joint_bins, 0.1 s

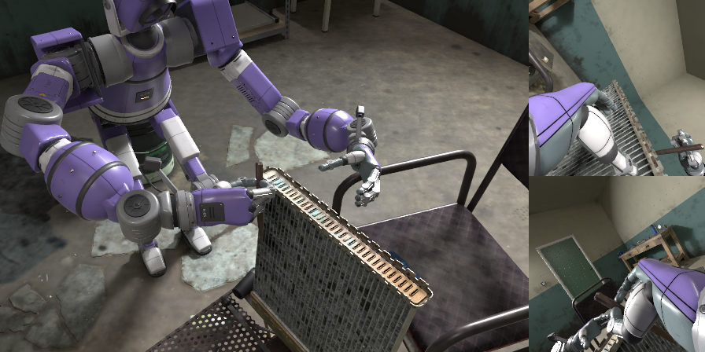R joints 146 26 -121 58 -148 -48 -36, 699 11 936, -30 91 -27, 89 37 26, 2, tips 17 32 108, 19 54 107, 6 45 63, -10 43 55. L joints 70 25 6 79 100 -56 27, 683 215 830, 15 -98 11, -99 -15 0, 90, tips 15 6 124, 21 -99 125, 4 -99 125, -12 -100 122. Torso joints 178. Camera 1203 -295 1495, -63 38 -68, 52 85 -1

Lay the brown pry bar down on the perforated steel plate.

130 134 123 141 122 136 120 0 128 128 128 128 128 128 128 128 128 128 128 128 128 128 128 128 128 128 128 240 128 128 128 128 128 128 128 128 128 128 128 128 128
